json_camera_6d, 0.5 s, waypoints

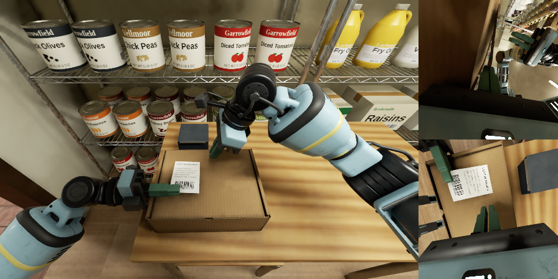R 13 35 442, -36 64 68, -1 -73 68, 5. L -88 129 413, 99 2 13, 9 -76 -64, 0. Base. Head 0 44. Camera 1310, 0 -72 -69
{"right": {"position": [0.013, 0.035, 0.442], "rotation": [-0.934, -0.234, -0.270, -0.013, -0.733, 0.680], "gripper": 0.005}, "left": {"position": [-0.088, 0.129, 0.413], "rotation": [-0.087, -0.648, 0.756, 0.094, -0.761, -0.642], "gripper": 0.000}, "base": [0.000, 0.000, 0.000], "head": [0.001, 0.768]}

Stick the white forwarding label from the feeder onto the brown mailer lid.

{"right": {"position": [-0.042, 0.050, 0.463], "rotation": [-0.973, -0.152, -0.172, -0.012, -0.716, 0.698], "gripper": 0.009}, "left": {"position": [-0.088, 0.130, 0.415], "rotation": [-0.091, -0.602, 0.794, 0.042, -0.799, -0.600], "gripper": 0.000}, "base": [0.000, 0.000, 0.000], "head": [0.001, 0.767]}
